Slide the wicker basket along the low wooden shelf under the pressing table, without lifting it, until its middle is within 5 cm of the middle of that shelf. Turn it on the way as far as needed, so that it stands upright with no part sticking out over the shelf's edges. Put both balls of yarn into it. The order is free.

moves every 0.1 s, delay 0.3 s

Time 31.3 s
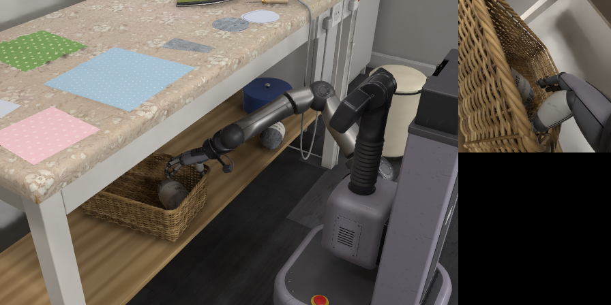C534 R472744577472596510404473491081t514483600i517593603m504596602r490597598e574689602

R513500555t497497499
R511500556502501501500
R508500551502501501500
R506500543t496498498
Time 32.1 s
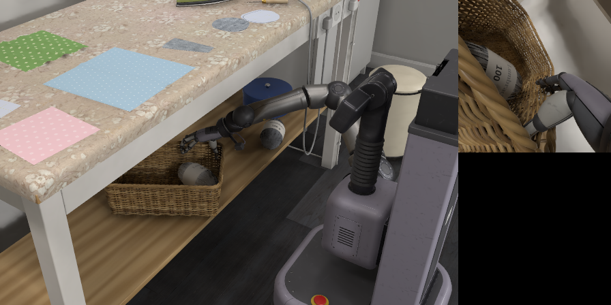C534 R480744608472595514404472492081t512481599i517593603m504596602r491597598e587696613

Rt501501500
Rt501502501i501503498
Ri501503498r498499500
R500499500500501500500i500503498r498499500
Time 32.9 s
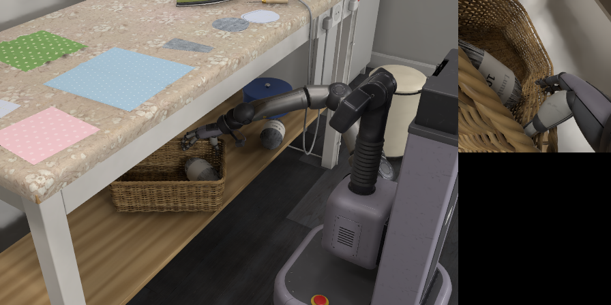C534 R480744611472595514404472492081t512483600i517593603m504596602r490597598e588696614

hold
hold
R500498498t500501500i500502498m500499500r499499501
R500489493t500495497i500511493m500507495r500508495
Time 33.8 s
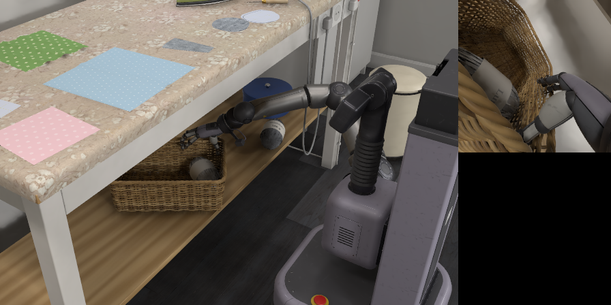C534 R480742609472595514404472493081t513478597i517600599m504602598r488604594e588695613

R550486532502510503500i500502497
R556498537502511503500i500500499
R558506538502510503500
R559509539501510503500
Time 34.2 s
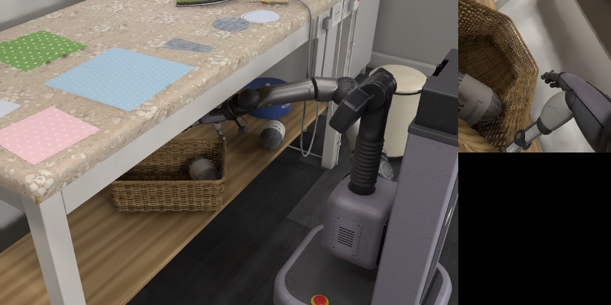C534 R484728610470594517405470498081t512471592i518608592m504608593r489609590e594690612

R559510538501510503500
R559509539501510503500
R558510538502510503500e553555505
R558509538502510503500e549564502
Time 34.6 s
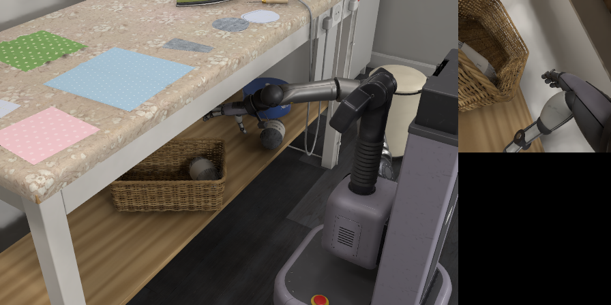C534 R502728622469592522406466509081t512471591i518608592m504609593r489609590e612696616

R558510538502511503500e543569498
R559509539501511503500e539569492
R558510539501511503500e535563487
R555509537501510502500e529552484
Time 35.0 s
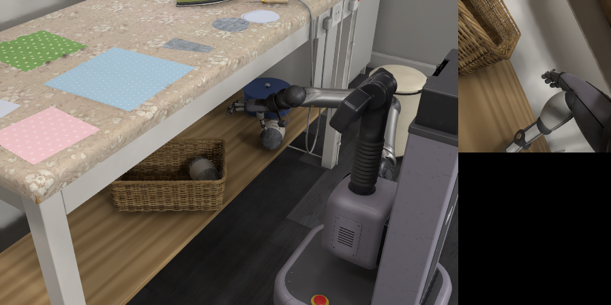C534 R520731635468591527409463518081t512471591i518608592m504609593r489609590e629711618

R547508532501508502500
R538506525501507501500
R524503516
R513501508501503500500
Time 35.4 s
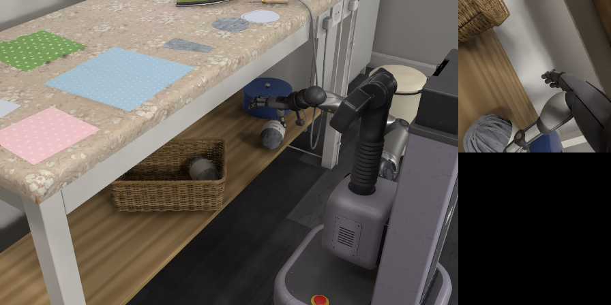C534 R538734647468589531413459527081t512471591i518608592m504609593r489609590e641731615

hold
hold
hold
hold
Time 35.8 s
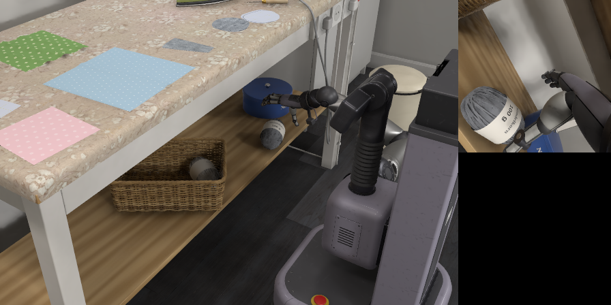C534 R548736653469589534415458532081t512471591i518608592m504609593r489609590e645739611

hold
hold
R498500499
hold
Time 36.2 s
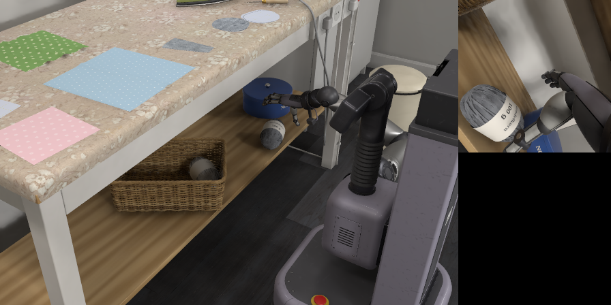C534 R548736654469589535415458533081t512471591i518608592m504609593r489609590e645739611

hold
hold
hold
hold
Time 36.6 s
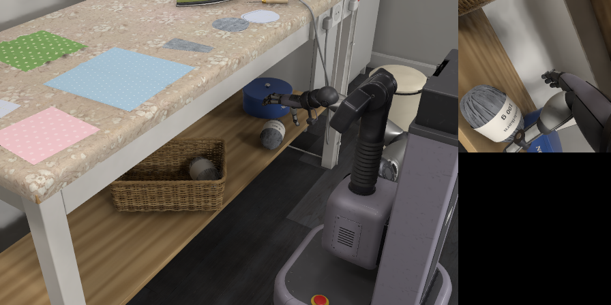C534 R548736654469589535415458533081t512471591i518608592m504609593r489609590e645739611

hold
hold
hold
hold
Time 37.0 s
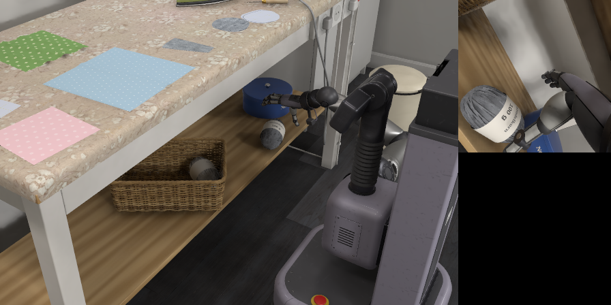C534 R548736653469589535415458533081t512471591i518608592m504609593r489609590e645739611

hold
hold
hold
hold
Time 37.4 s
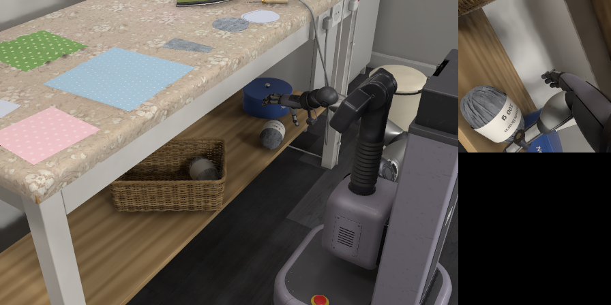C534 R548736653469589535415458533081t512471591i518608592m504609593r489609590e645739611

hold
R497512502t500505504i500495504m500495504r500494504
R495526504
R492540506i500495504m500495504r500495504
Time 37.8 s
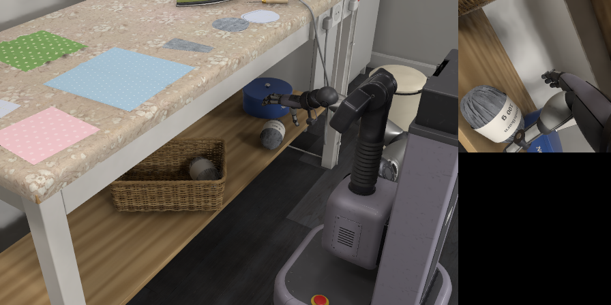C534 R548736653469589535415458533081t512471591i518608592m504609593r489609590e645739611

R492546507i500496503m500496503r500496503
R492546507
R493541506t500502501
R495528504t500501500
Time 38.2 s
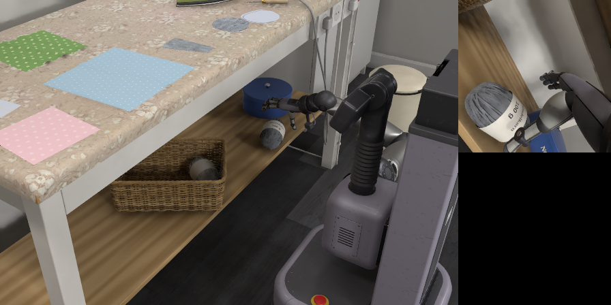C534 R546742655469589535415458533081t512475595i518603595m504604597r489604594e646740611

Rt500503502i500496502m500498501
Rt500500501i500499500m500499500
Rt500501501i500501500
Ri500502499m500501500
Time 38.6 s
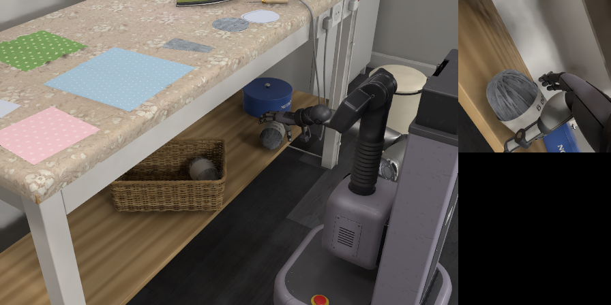C534 R544755657469589535416458533081t512477596i518600597m504601599r489601596e646741610

R500499500499500500500
hold
hold
hold
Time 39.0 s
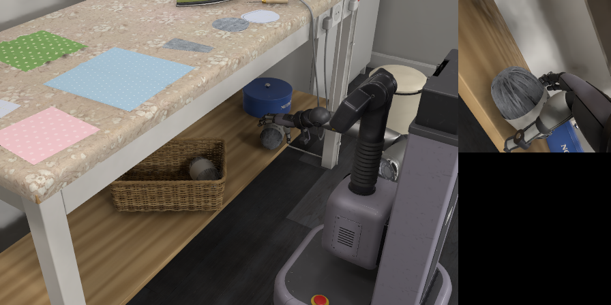C534 R544757657469589535415458533081t513479597i518600598m504601599r489601596e646741610

hold
Rt500502501i500496502m500495503r500496503
Rt500511506i500489507m500487506r500488507
Rt500511506m500487505r500488506
Ri500488505m500488503r500487503
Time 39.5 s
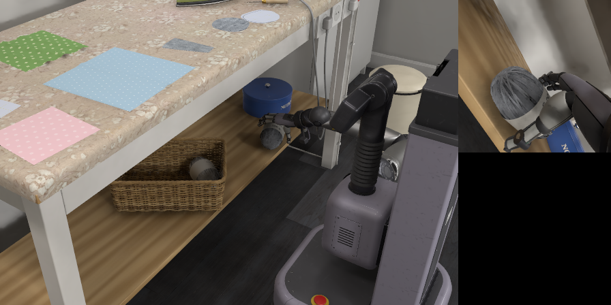C534 R544757657469589534416458533081t513479597i518600597m504601599r489601596e646741610

Rt500510502i500486502m500490501r500489501
Rt500512502i500490501m500499501r500488500
Rt500503500i500494500m500499500r500499500
Rt500501501i500499501m500498500r500498500
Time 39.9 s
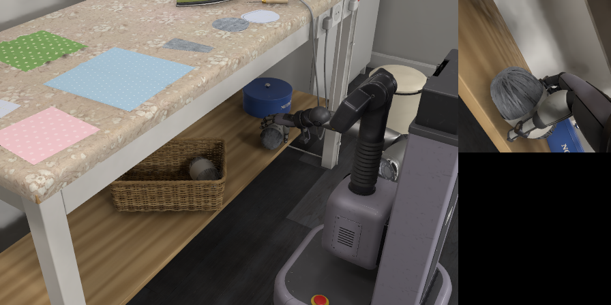C534 R544756657469589534416458533081t512491604i518584605m504585605r489584602e646741610

Rt500507502i500497501m500496500r500497501
Rt500513503i500495502m500496501
R499498498i500494501
R495490491500502500500t499514503i500490501m500492500r501498500
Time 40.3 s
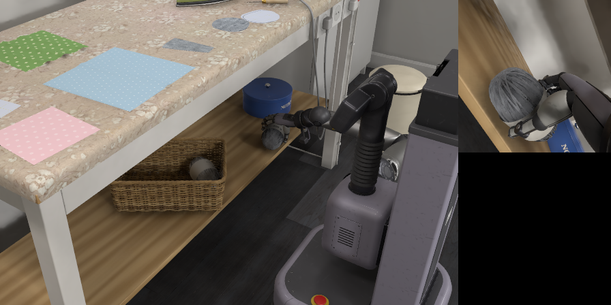C534 R544756657469589534416458533078t513492604i518581605m504583605r489582602e646741610

R491479482500503499500
R486463471499505499500i500491500r501497500
R483453462498507498500m500494500
R480446457498508498500i500493500r500497500
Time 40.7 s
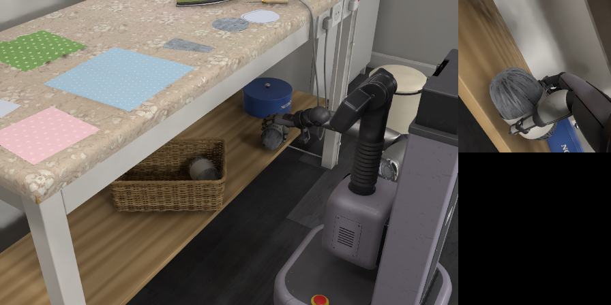C534 R543754655470589534416458534073t513495605i518579606m504581606r490582602e646740611

R479444454498509498500
R479443453498509498500
R477444452498509498500i500493501m500495500r500497500
R472449451498509497500
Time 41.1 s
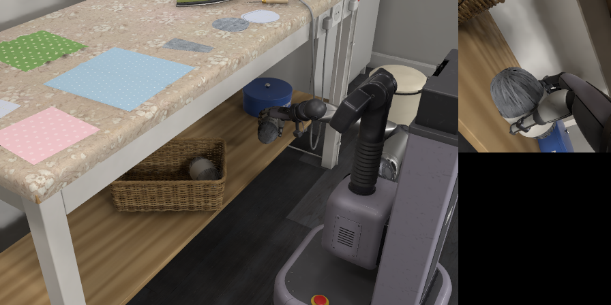C534 R538742645473590534418460540069t513497605i518578605m504580606r490580602e642734614

R464458451497510497500r500496500
R454471451497510497500
R446482452497510498500
R441491453498510498500
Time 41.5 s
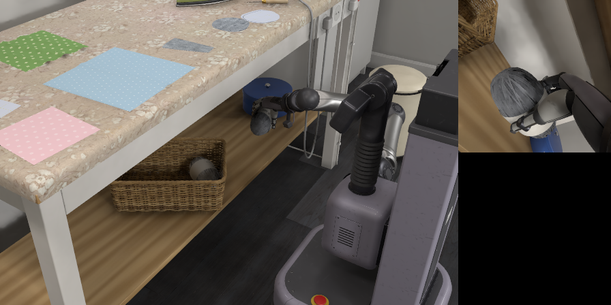C534 R530723628480592534421464550066t513499606i518576606m504578606r490579602e629710618

R438496454498510498500i500495500r500496501
R438497454498510498500
R437497454498509498500i500495500m500496499e420471466
R437498454497509498500r500498500
